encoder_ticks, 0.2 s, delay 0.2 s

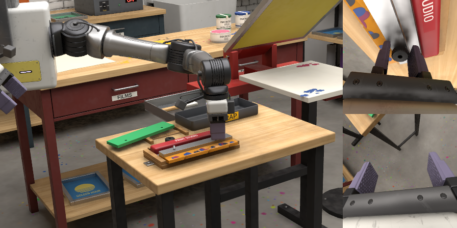R joints 77 20 -63 104 -93 75 2, 492 57 198, 5 63 -77, 98 -19 -9, 94. L joints 62 67 -54 72 -104 96 -99, 525 592 52, 0 1 -100, -98 18 0, 35. Torso joints 265. Camera 1976 240 608, -94 15 -32, 17 98 -6
2928,2279,1336,3228,991,2907,2074,94,2752,2807,1434,2870,868,3140,921,35,265

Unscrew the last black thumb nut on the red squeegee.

2929,2279,1336,3228,991,2907,2074,94,2765,2813,1409,2873,879,3127,356,35,265
